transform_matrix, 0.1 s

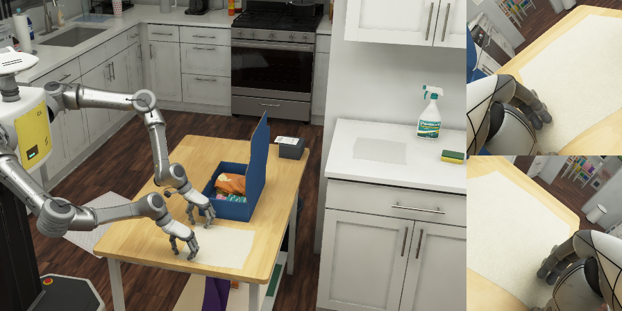R 756 -140 16, 0 0 -100, 100 -5 0, 39, tips 14 23 134, 25 79 135, 6 79 135, -11 79 131. L 763 59 16, 0 0 -100, -100 5 0, 39, tips 14 -23 134, 25 -78 135, 7 -78 135, -11 -80 131. Base. Camera 1273 -1701 1245, -18 87 -45, 98 21 0
right matrix: 0.047 0.999 0.000 0.756 0.999 -0.047 0.004 -0.140 0.004 0.000 -1.000 0.016; gripper: 0.039; thumb: 0.014 0.023 0.134; index: 0.025 0.079 0.135; middle: 0.006 0.079 0.135; ring: -0.011 0.079 0.131
left matrix: -0.055 -0.999 0.000 0.763 -0.998 0.055 0.005 0.059 -0.004 0.001 -1.000 0.016; gripper: 0.039; thumb: 0.014 -0.023 0.134; index: 0.025 -0.078 0.135; middle: 0.007 -0.078 0.135; ring: -0.011 -0.080 0.131
base: 0.000 0.000 0.000

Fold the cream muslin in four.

right matrix: 0.047 0.999 0.001 0.755 0.999 -0.047 0.005 -0.141 0.005 0.001 -1.000 0.015; gripper: 0.040
left matrix: -0.055 -0.998 0.000 0.761 -0.998 0.055 0.003 0.060 -0.003 0.000 -1.000 0.015; thumb: 0.014 -0.022 0.134
